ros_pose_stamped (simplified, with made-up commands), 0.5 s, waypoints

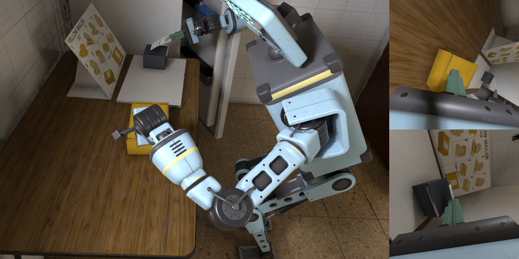R 528 -502 915, 93 4 -38, 38 -1 93, 0. L 591 165 885, 28 -61 -74, 22 -71 67, 0. Base. Camera 447 940 1577, -4 -76 -65, -100 -2 8
right_pose: {position: {x: 0.5284, y: -0.5015, z: 0.9149}, orientation: {x: 0.581, y: 0.592, z: 0.407, w: 0.383}}
right_gripper: {position: 0.0001}
left_pose: {position: {x: 0.5909, y: 0.1648, z: 0.8848}, orientation: {x: 0.920, y: 0.158, z: 0.094, w: 0.346}}
left_gripper: {position: 0.0000}
base: {forward: 0.0000, left: 0.0000, turn_left: 0.000}

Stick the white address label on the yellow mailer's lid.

right_pose: {position: {x: 0.5374, y: -0.4413, z: 0.9149}, orientation: {x: 0.581, y: 0.591, z: 0.408, w: 0.384}}
left_pose: {position: {x: 0.5922, y: 0.1647, z: 0.8850}, orientation: {x: 0.920, y: 0.158, z: 0.094, w: 0.346}}
base: {forward: 0.0003, left: -0.0007, turn_left: 0.000}
